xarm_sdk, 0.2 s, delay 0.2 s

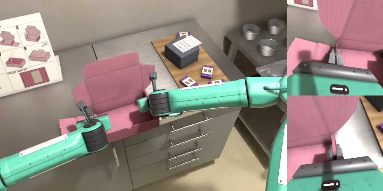R 681 -168 36, 67 -1 -74, 2 -100 3, 9. L 676 54 35, 80 -3 -61, -4 -100 0, 2. Base. Camera 105 15 786, 62 -18 -76, -32 -95 -4
right.set_servo_cartesian([681.4, -168.4, 35.5, 177.7, -42.4, 2.9])
right.set_gripper_position(71)
left.set_servo_cartesian([676.4, 53.5, 35.5, 179.9, -52.7, -2.1])
left.set_gripper_position(15)
base.move(0.0, 0.0, 0.0)

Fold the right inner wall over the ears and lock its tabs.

right.set_servo_cartesian([682.6, -169.9, 31.5, 176.3, -42.1, 3.3])
right.set_gripper_position(54)
left.set_servo_cartesian([675.9, 53.1, 35.5, 179.7, -52.8, -1.9])
left.set_gripper_position(144)
